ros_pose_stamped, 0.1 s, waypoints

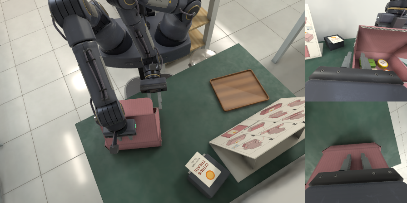R 563 -120 135, 0 0 -100, -3 -100 0, 31. L 454 14 144, 97 -4 -24, -4 -100 -1, 28. Base. Camera 835 21 886, -48 -2 -87, 11 99 -8
right_pose: {position: {x: 0.5628, y: -0.1199, z: 0.1349}, orientation: {x: 1.000, y: -0.017, z: -0.001, w: 0.001}}
right_gripper: {position: 0.0309}
left_pose: {position: {x: 0.4538, y: 0.0136, z: 0.1444}, orientation: {x: 0.787, y: -0.019, z: 0.617, w: 0.010}}
left_gripper: {position: 0.0279}
base: {forward: 0.0000, left: 0.0000, turn_left: 0.000}

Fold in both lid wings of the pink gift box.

right_pose: {position: {x: 0.5633, y: -0.1194, z: 0.1351}, orientation: {x: 1.000, y: -0.017, z: 0.000, w: 0.001}}
left_pose: {position: {x: 0.4183, y: 0.0142, z: 0.1623}, orientation: {x: 0.853, y: -0.017, z: 0.521, w: 0.006}}
base: {forward: 0.0001, left: 0.0001, turn_left: 0.000}
